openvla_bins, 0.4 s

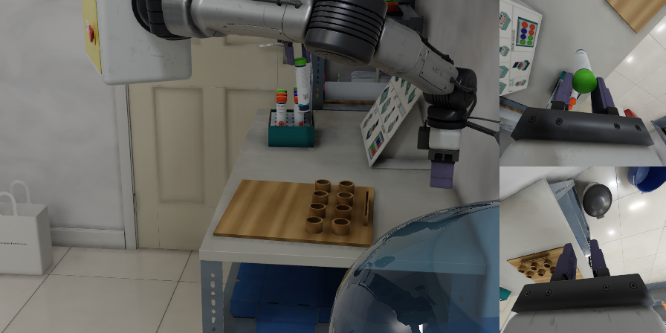R 357 21 1289, 1 94 34, -28 33 -90, 26. L 132 -290 1878, 11 96 27, -96 17 -20, 33. Base. Camera 1528, 0 -94 -34

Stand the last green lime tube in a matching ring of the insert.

128 128 128 128 128 128 69 113 100 197 112 79 108 75 128 128 128
